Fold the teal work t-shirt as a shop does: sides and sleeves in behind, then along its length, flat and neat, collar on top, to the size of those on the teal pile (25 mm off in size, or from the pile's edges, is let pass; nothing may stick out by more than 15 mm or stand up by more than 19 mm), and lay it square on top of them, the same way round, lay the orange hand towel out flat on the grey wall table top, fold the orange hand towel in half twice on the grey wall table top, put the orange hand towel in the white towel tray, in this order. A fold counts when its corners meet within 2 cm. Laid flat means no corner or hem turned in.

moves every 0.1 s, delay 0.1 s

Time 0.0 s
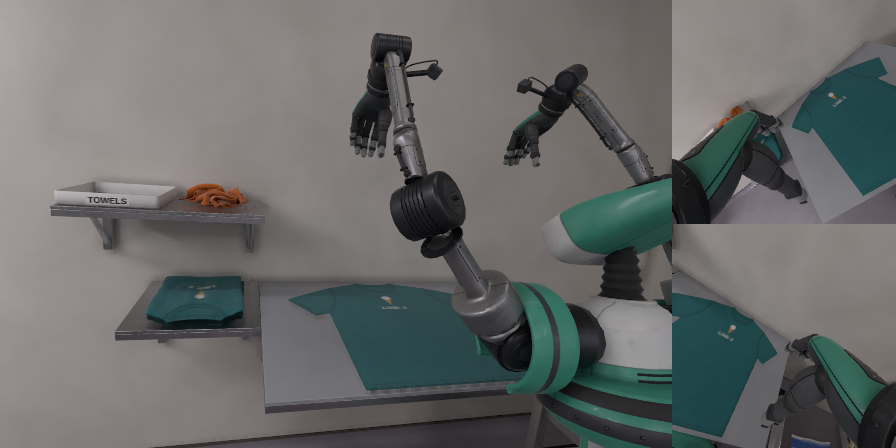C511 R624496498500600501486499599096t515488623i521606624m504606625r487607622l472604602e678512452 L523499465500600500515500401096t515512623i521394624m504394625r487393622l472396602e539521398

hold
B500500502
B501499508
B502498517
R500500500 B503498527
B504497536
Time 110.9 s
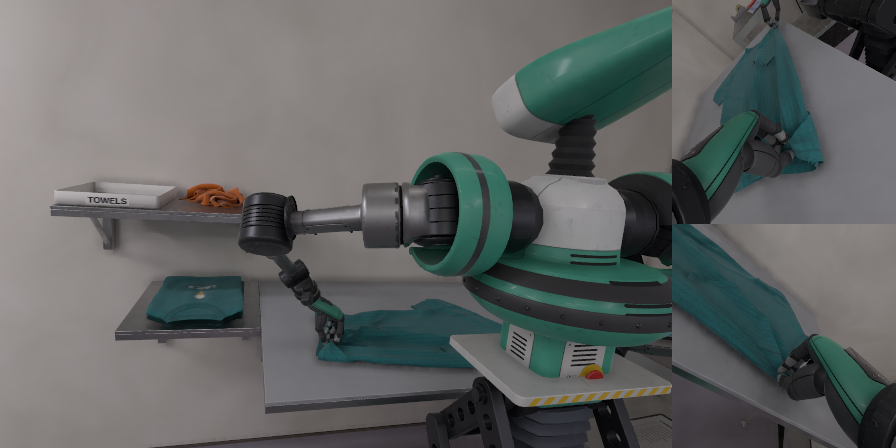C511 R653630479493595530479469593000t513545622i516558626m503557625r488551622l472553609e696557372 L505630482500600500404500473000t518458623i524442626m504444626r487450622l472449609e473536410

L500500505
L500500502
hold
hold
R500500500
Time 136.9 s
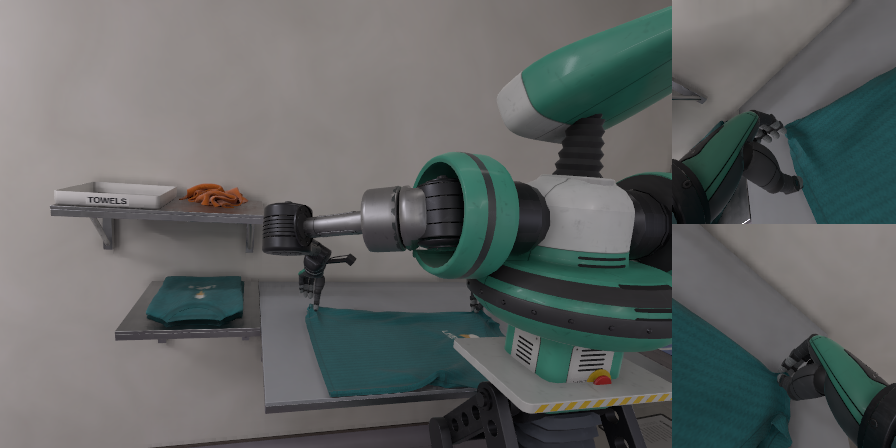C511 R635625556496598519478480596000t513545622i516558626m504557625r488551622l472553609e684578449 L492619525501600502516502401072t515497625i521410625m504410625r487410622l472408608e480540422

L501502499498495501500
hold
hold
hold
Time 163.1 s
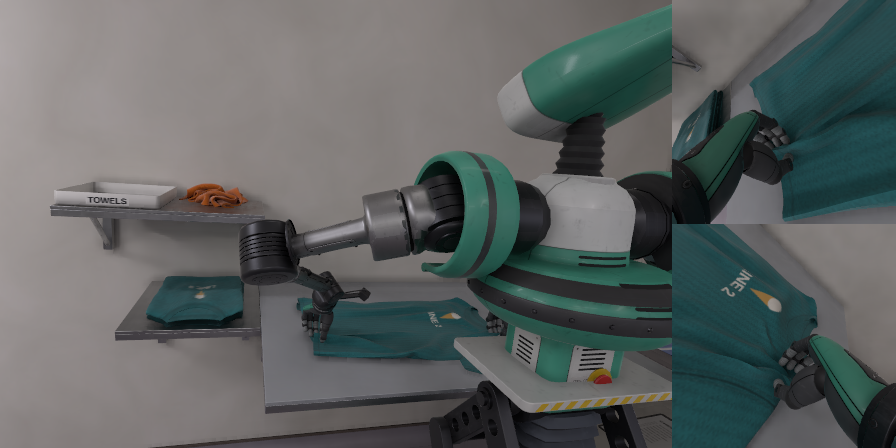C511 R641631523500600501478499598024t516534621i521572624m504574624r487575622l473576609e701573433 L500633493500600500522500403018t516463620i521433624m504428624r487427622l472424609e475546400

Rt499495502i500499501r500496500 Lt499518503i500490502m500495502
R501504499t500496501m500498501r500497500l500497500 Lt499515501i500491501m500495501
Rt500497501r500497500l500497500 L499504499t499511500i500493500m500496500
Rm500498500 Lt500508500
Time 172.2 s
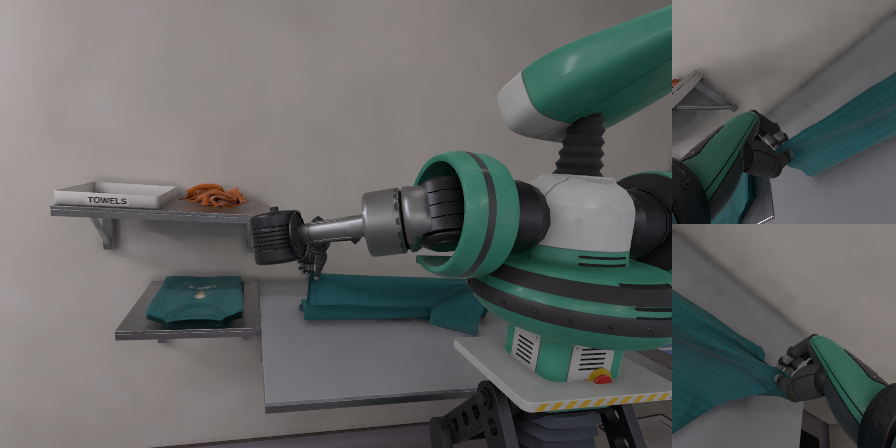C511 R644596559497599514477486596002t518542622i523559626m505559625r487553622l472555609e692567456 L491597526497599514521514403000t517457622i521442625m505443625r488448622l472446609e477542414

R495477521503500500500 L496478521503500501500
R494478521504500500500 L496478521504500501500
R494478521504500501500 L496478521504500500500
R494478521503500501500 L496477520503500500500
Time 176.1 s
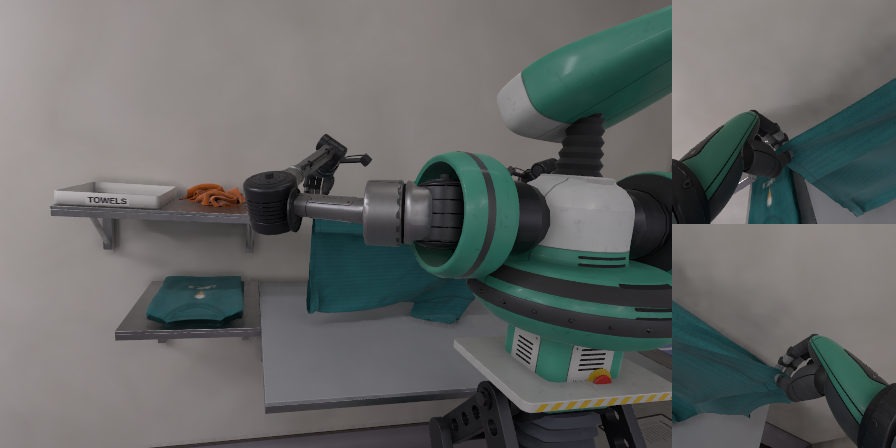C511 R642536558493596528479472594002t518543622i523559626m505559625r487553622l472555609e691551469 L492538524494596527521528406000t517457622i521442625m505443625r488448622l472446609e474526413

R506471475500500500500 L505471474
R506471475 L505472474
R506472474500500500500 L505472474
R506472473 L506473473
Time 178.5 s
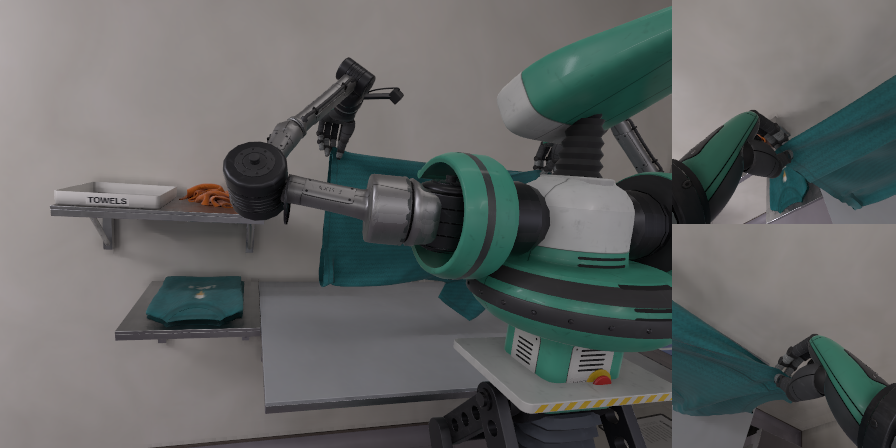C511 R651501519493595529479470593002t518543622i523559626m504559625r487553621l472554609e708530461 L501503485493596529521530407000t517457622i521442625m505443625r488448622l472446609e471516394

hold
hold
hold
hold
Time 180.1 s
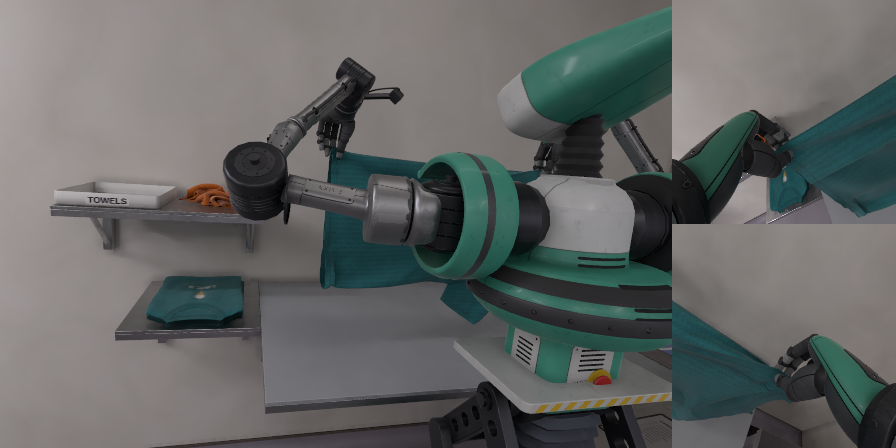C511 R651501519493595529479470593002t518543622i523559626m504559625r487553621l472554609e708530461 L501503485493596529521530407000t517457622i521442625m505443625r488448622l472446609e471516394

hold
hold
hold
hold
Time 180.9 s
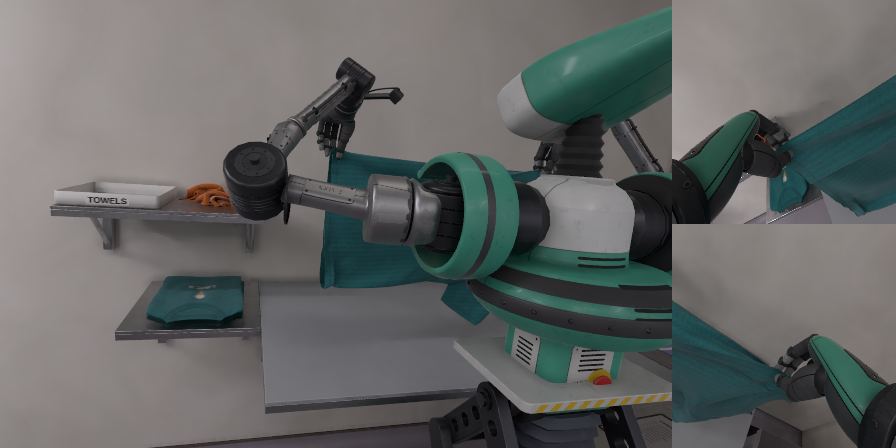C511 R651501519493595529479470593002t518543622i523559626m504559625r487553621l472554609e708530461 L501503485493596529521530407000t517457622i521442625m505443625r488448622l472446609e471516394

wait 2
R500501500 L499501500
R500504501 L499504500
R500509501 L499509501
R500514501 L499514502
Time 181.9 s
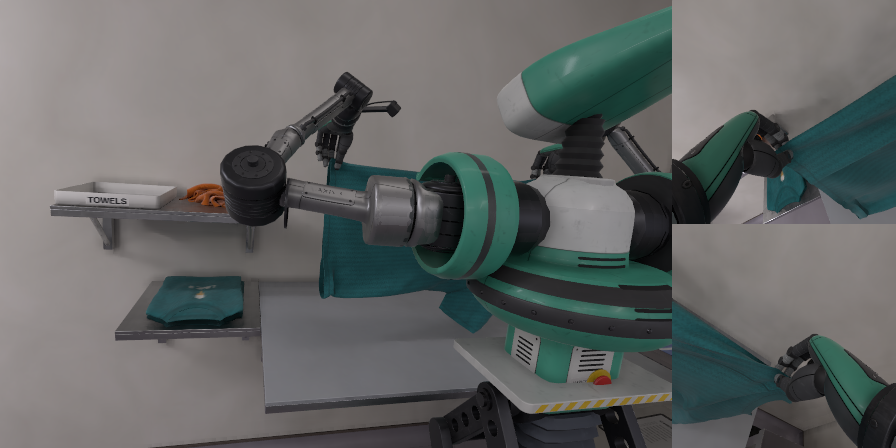C511 R651509520493595529479470593002t518543622i523559626m504559625r487553621l472554609e711533457 L500511487493595529521530407000t517457622i521442625m505443625r488448622l472446609e470518389

R498522508 L498522508
R498521510 L498521510
R498521512 L497521511
R498521513 L497521513
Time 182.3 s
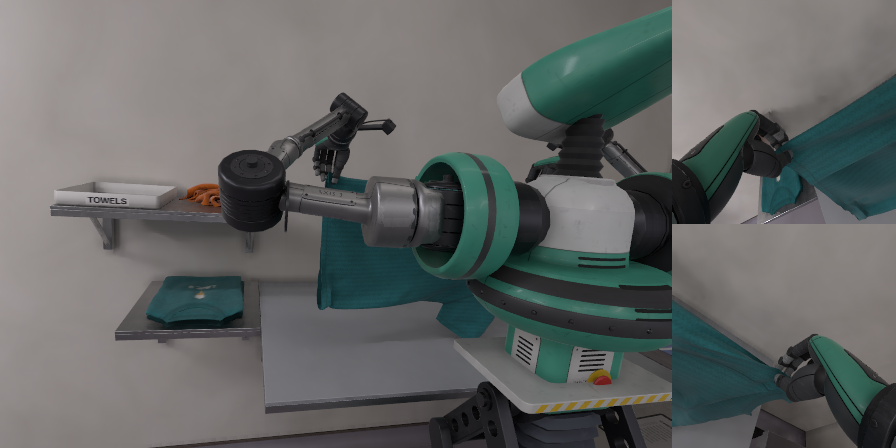C511 R650519524493595529479470593002t518543622i523559626m504559625r487553621l472554609e713536453 L499520490494595529522530407000t517457622i521442625m505443625r488448622l472446609e470519386

R497520515 L497520515
R496520517 L497519517
R496519518 L496519519
R496519519 L495519520
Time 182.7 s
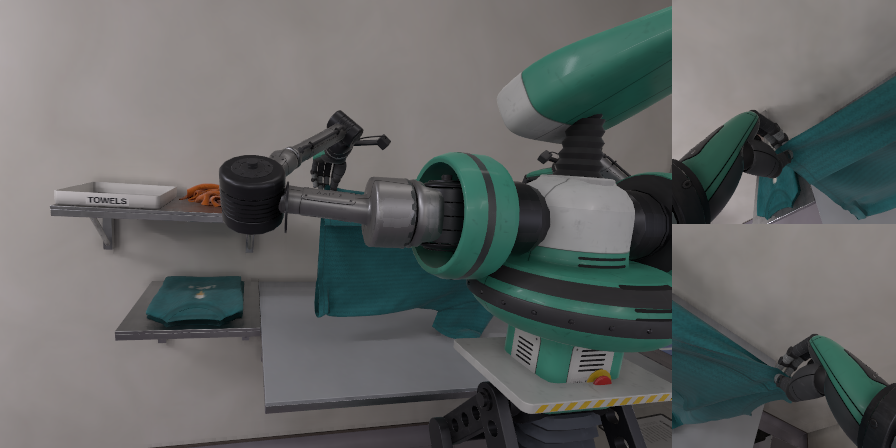C511 R649527530493596529479470593002t518543622i523559626m504559625r487553621l472554609e712539453 L498529496494595529521530407000t517457622i521442625m505443625r488448622l472446609e470520388

R496519520 L496518521
R495518521 L496518521
R495518521 L496517521
R496517521 L495517521
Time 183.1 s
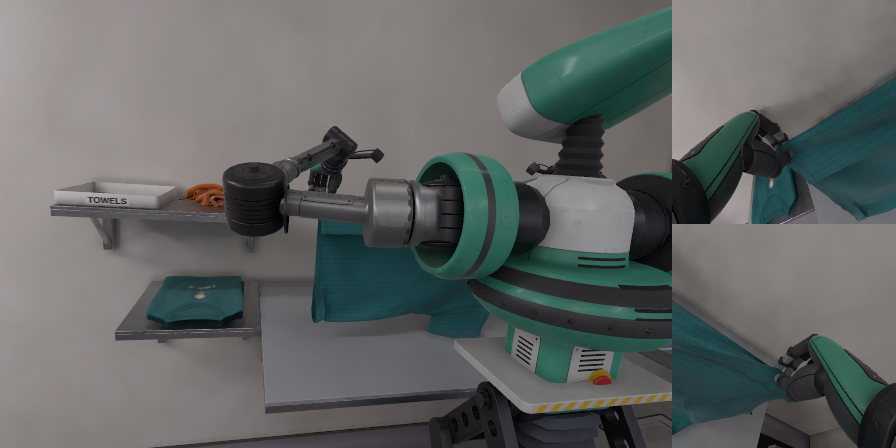C511 R647535538493596529479471593002t518543622i523559626m504559625r487553621l472554609e709543455 L496536504494595529521530407000t517457622i521442625m505443625r488448622l472446609e470523394

R496517521 L495517522
R496516522 L496517522
R495516521 L496516521
R496516521 L496516521e503504514
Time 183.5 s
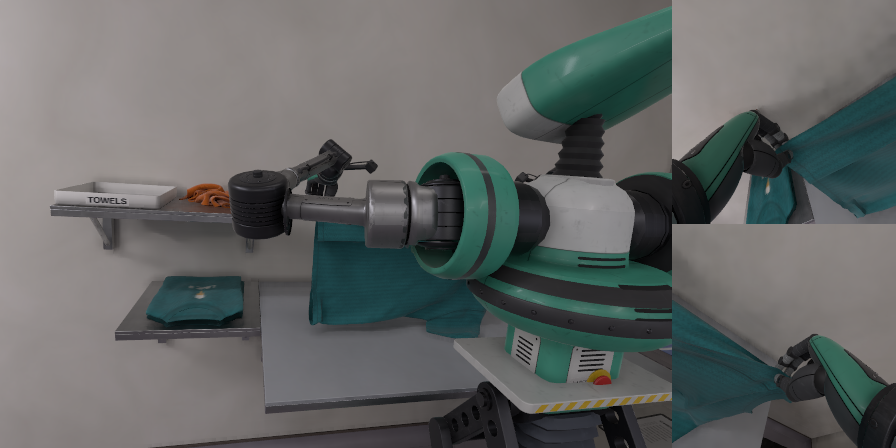C511 R645542547493596529479471593002t518543622i523559626m504559625r487553621l472554609e705547459 L494543513494595529521530407000t517457622i521442625m505443625r488448622l472446609e471526400

R496516520 L496516520e503504513
R496516520 L496515520e504504515
R496516520 L496516520500500500500
R496515520 L496515521
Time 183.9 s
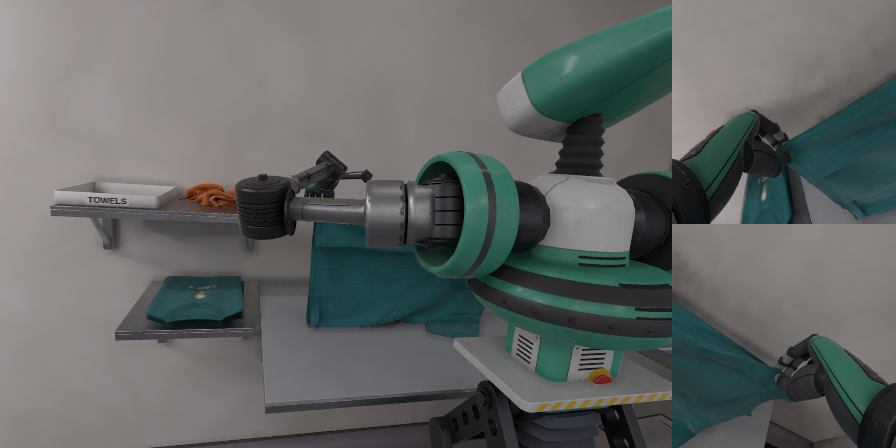C511 R643548555493596529479471593002t518543622i523559626m504559625r487553621l472554609e700550462 L492550522494595529521530407000t517457622i521442625m505443625r488448622l472446609e472528406

R495515520 L496516521
R495515520 L496515520
R496514521 L495514520
R496515521 L495514521
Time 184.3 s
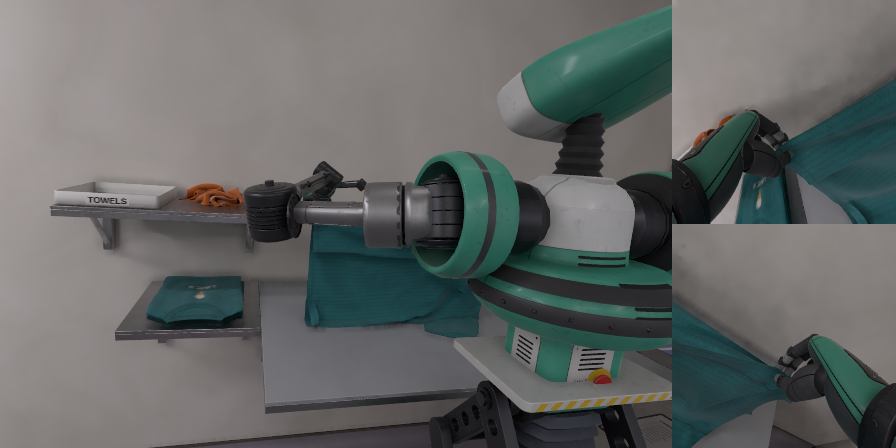C511 R641555564493596529479471593002t518543622i523559626m504559625r487553621l472554609e695552465 L490557530494596529521529407000t517457622i521442625m505443625r488448622l472446609e475531413

R496514521 L496514522
R496514521 L496514522
R495514521501500500500 L496514521
R495513522 L496514521
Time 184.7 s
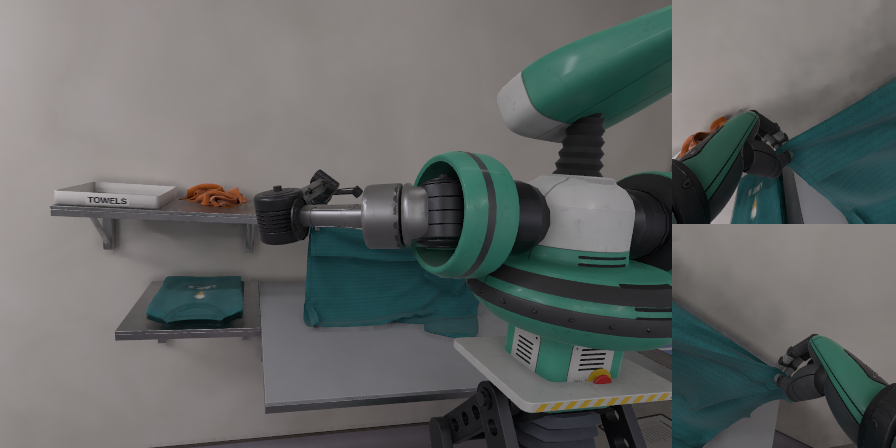C511 R639561573493596528479471593002t518543622i523559626m504559625r487553621l472554609e689554469 L488562539494596529521530407000t517457622i521442625m505443625r488448622l472446609e478533420

R495513522 L496513522
R496512522 L495512523
R495512522 L495512522
R496511521 L496511521e513501519
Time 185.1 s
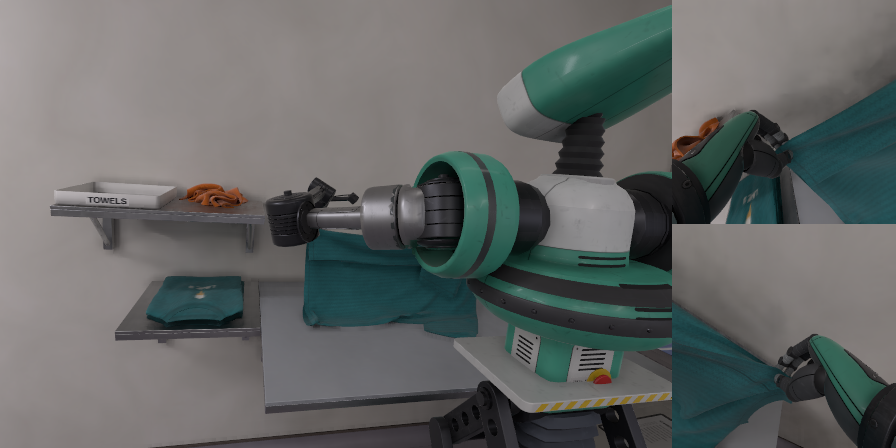C511 R636566582493596529479471593002t518543622i523559626m504559625r487553621l472554609e682554473 L486568548494596529521529407000t517457622i521442625m505443625r488448622l472446609e482536428

R496510518i496479491 L497510518e512500517
R497507515 L497507515
R498505510 L498504510
R499502506 L498502506
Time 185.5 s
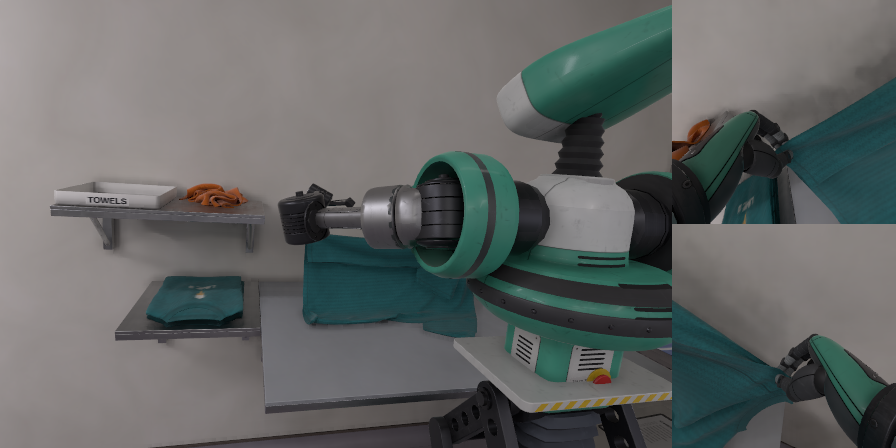C511 R635571590493596529479471593001t515543622i517559626m504558625r487552621l472554609e675553477 L484573556494596529521530407000t517457622i521442625m505443625r488448622l472446609e487536435

hold
Rt504528486
hold
hold
Rr501499500
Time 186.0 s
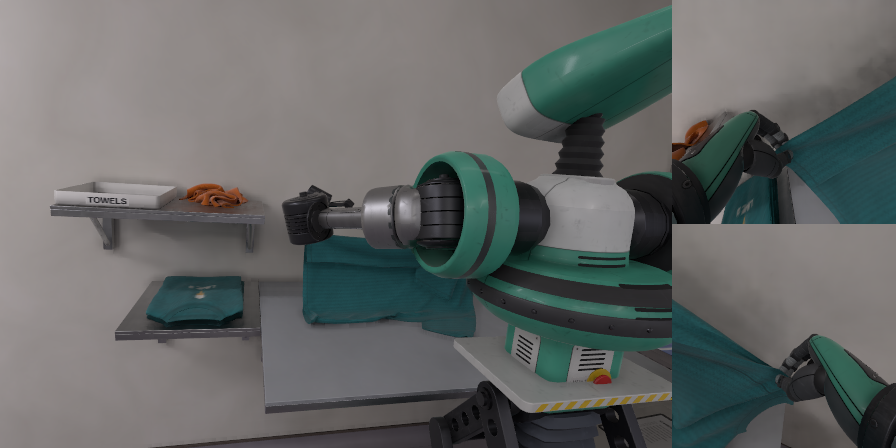C511 R634571591493595529479470593001t515543623i516559626m504558625r487552621l472554609e673552478 L484573558494595529521530407000t517457622i521442625m505443625r488448622l472446609e489536436

hold
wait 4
R501500498 L501499498
R501500496 L501500496
R501501492 L501501492
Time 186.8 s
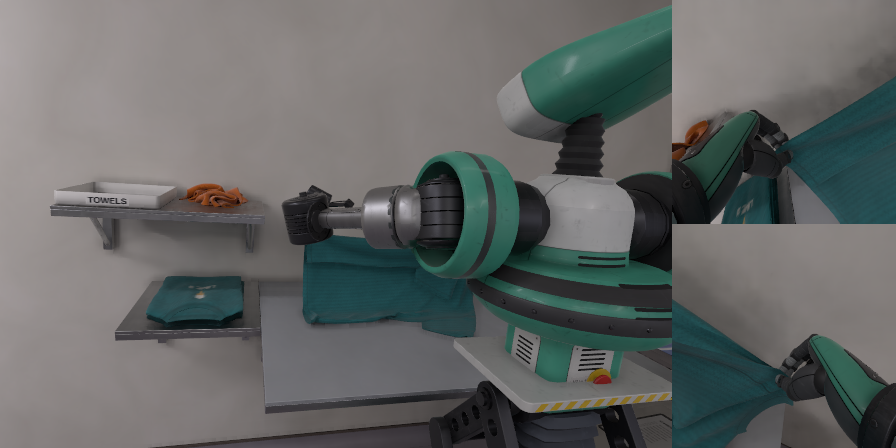C511 R634571591493595529479470593001t515543623i516559626m504558625r488552621l472554609e674552478 L484573557494595529521530407000t517457622i521442625m505443625r488448622l472446609e488536436

R502502488 L501502488
R503503484 L503503485499500500500
R503504481 L504504482
R503506480 L504505481
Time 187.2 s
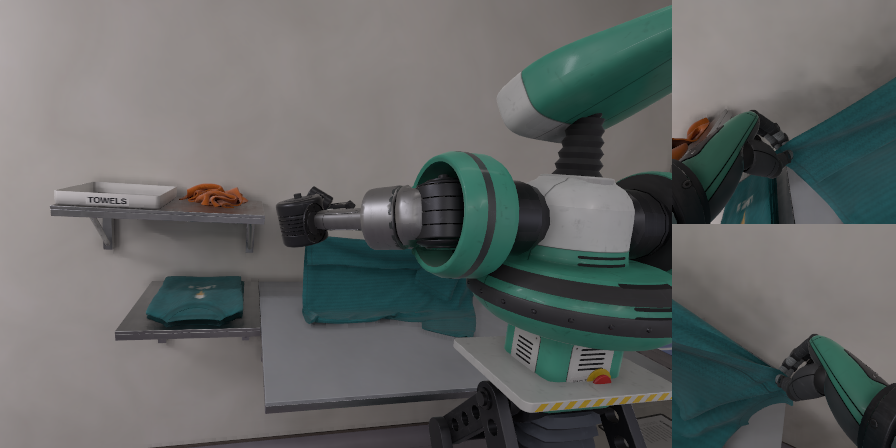C511 R635572587493595529479470593001t515543623i516559626m504558625r488552621l472554609e677555475 L485574553493595529521530407000t517457622i521442625m505443625r488448622l472446609e486537432

R503508480 L503507480
R504509481 L503510481
R504511482 L503511482
R504513482 L504513482
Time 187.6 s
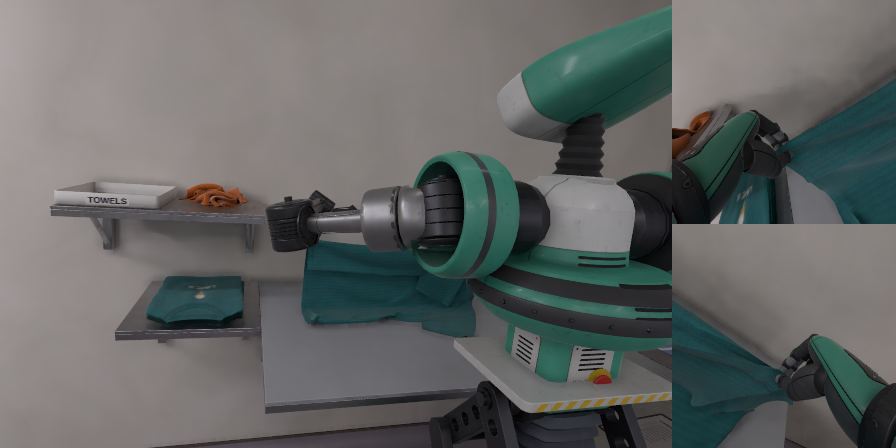C511 R636576579493595530479470593001t515543623i516559626m504558625r488552621l472554609e684558470 L487577546493596529521530407000t517457622i521442625m505443625r488448622l472446609e482539425

R504515482 L504514483
R504516483 L503516483
R504517483 L503517483e494501486
R504518483 L503518483e494501487
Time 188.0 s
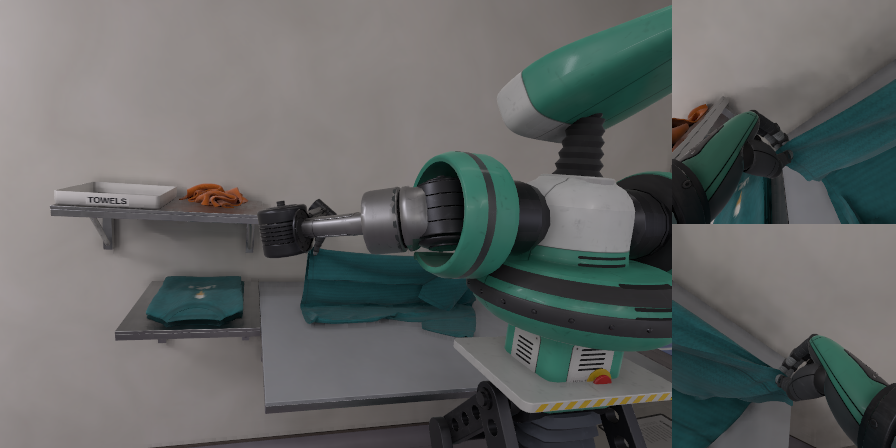C511 R638581572493595530479470593001t515543623i516559626m504558625r488552621l472554609e689562464 L488583539493596529521529407000t517457622i521442625m505443625r488448622l472446609e479540419

R504519483e512503486 L503519483e495502487
R504521484499500500500 L503521483
R504520484 L503520484
R503521483 L503521484
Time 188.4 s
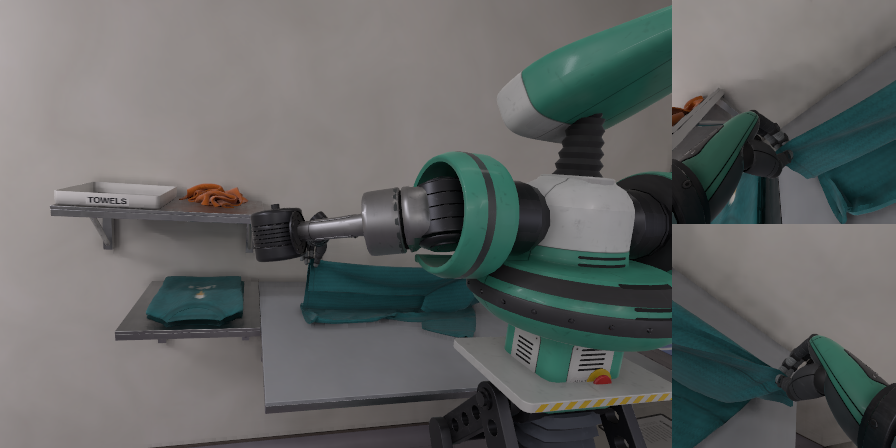C511 R640589566493595529479470593001t515543623i516559626m504558625r488552621l472554609e694563458 L490591532493596529521529407000t517457622i521442625m505443625r488448622l472446609e477541414

R504520483 L503520484
R504519483 L504519483
R504519484 L504519483
R503518483 L503519483
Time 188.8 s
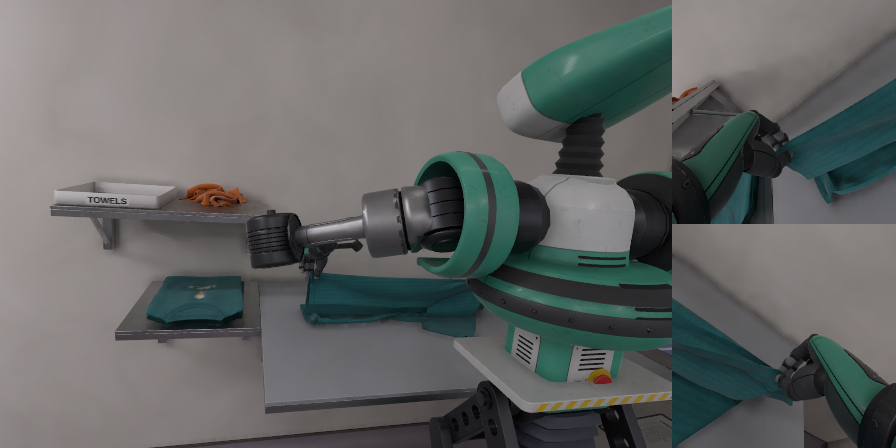C511 R641598559493595529479470593001t515543623i516559626m504558625r488552621l472554609e698565452 L491599526494596529521529407000t517457622i521442625m505443625r488448622l472446609e476543409

R504518483 L503519483
R504519483 L503519483
R504519483 L503519483
R504520483 L503520483
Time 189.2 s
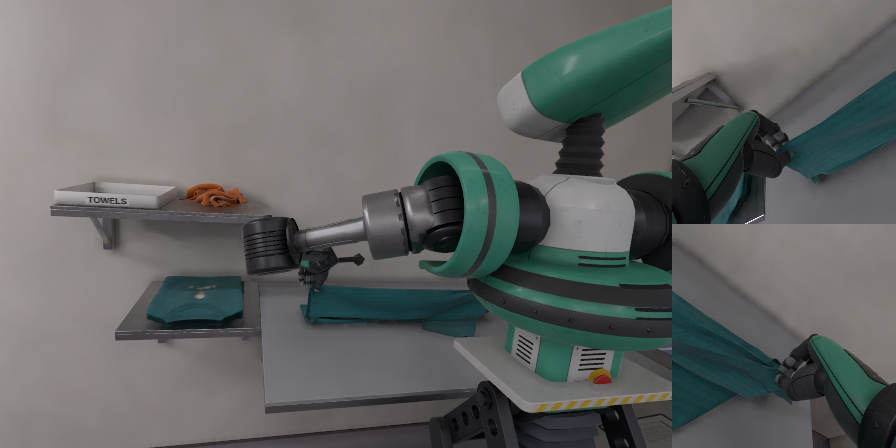C511 R643605552493595529479470593001t515543623i516559626m504558625r488552621l472554609e701566446 L493607519493596529521529407000t517457622i521442625m505443625r488448622l472446609e476545405

R504520483 L503520483501500500500
R503520483 L503519483
R503519483501501500500 L503519483
R504518483 L504519483e499501493
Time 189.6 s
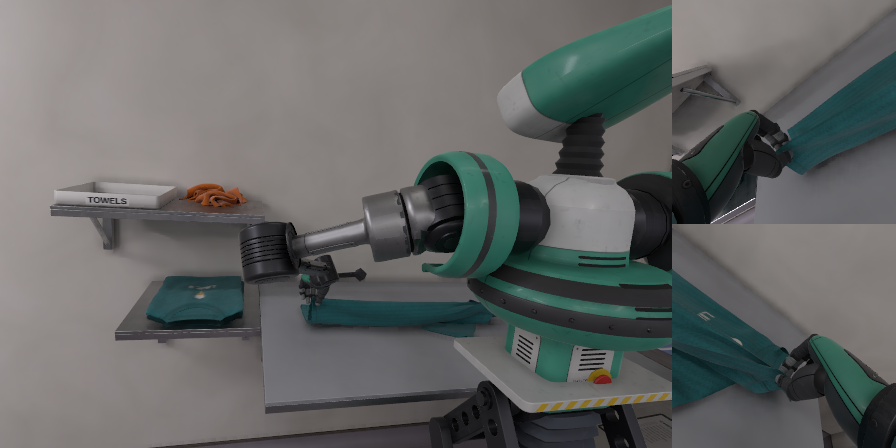C511 R644613545493595529478470593001t515543623i516559626m504558625r488552621l472554609e703568440 L494615512493595529521530407000t517457622i521442625m505443625r488448622l472446609e475547400

R504518482 L504518482
R504515482 L503515482501500500500
R504514482501500500500 L503514482
R504512481 L504512482
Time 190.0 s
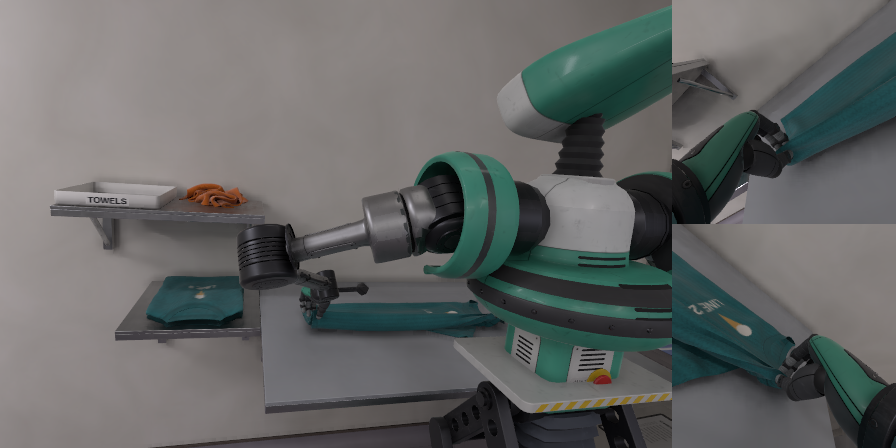C511 R646621539493595530479469593001t515543623i516559626m504558625r488552621l472554609e704569433 L496622505493595530521531407000t517457622i521442625m505443625r488448622l472446609e475548397

R504510480e506498484 L504510481501500500500
R505508480501500500500e506497483 L504508479
R505506480e505498481 L504507479501500501500
R504506479501500500500e504498480 L504505479501500501500
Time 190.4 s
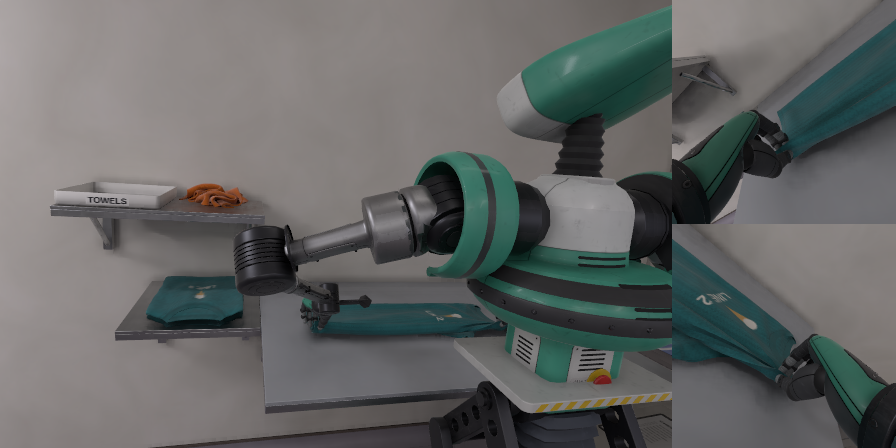C511 R648625531493595531479468592001t515543623i516559626m504558625r488552621l472554609e707569427 L498626497493595531521532408000t517457622i521442625m505443625r488448622l472446609e475548392

R504504480501500500500e504498481 L503505480501500500500
R504503483501500500500e503498483 L503503483501500500500
R503502487e502499487 L502502487
R502501492e502499491 L502500491
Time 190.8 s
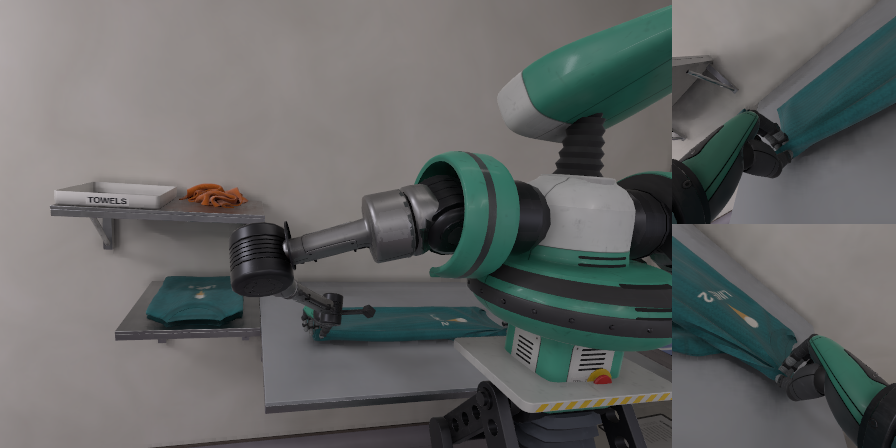C511 R649627523493594533479466592001t515543623i516559626m504558625r488552621l472554609e708568419 L500628490493594533521534408000t517457622i521442625m505443625r488448622l472446609e474546388

R501500495e501499495 L501501494500500500500
Re501499497
R500500499
hold
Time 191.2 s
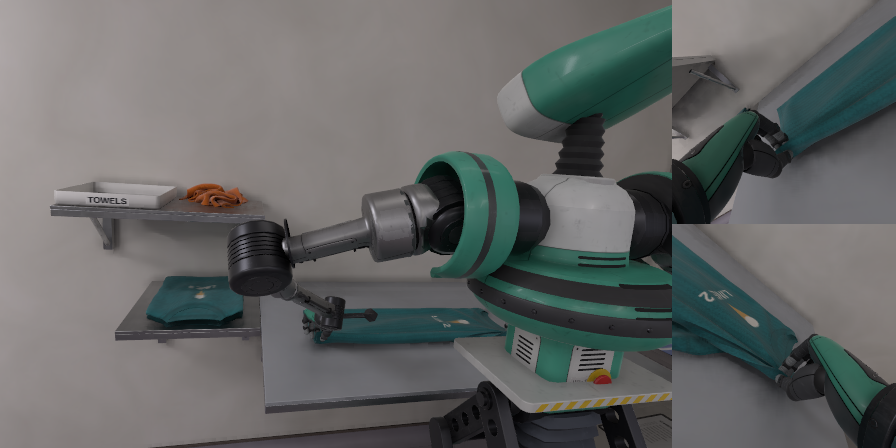C511 R650627521493594533479466592001t515543623i516559626m504558625r488552621l472554609e709568417 L500629487492594533521534408000t517457622i521442625m505443625r488448622l472446609e474545387

hold
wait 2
R500497501 L500498501
R500495503 L499495503
R499491507 L498491507
